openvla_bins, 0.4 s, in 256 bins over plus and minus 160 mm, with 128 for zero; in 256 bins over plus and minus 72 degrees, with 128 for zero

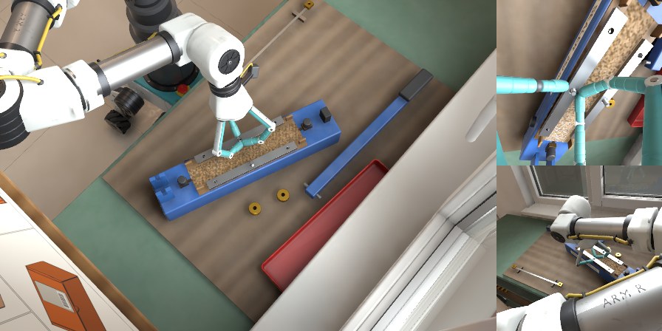R -10 -35 1166, 15 56 82, 41 72 -57, 10, tips 0 -23 167, 5 4 167, -5 4 167. Base. Camera 1136, -5 -36 -93

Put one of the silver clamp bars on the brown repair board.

128 127 125 128 128 128 0 128 128 128 128 128 128 128 128 128 128 128 128
